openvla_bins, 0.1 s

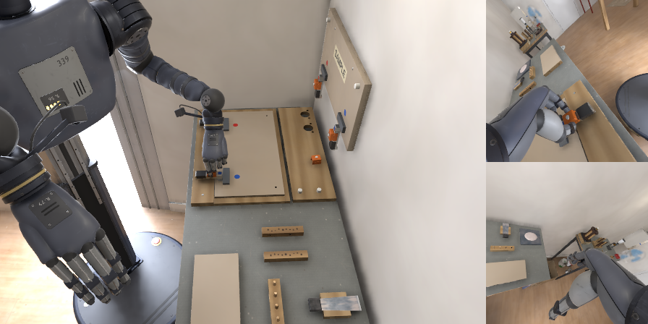R -215 139 537, 1 69 72, 77 45 -45, 96, tips 15 -12 123, 21 106 124, 4 106 125, -13 107 122, -28 104 102. L -102 25 1181, 1 69 72, -3 -72 69, 10, tips 15 -30 124, 15 -64 125, 7 -45 63, -10 -42 56, -22 -42 51. Base. Camera 1783, -1 -69 -72

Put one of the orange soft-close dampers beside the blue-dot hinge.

128 128 128 128 128 128 255 128 128 128 128 128 128 128 128 128 128 128 128 128 128 128 128 128 128 128 128 128 0 128 128 128 128 128 128 128 128 128 128 128 128 128 128 128 128 128 128
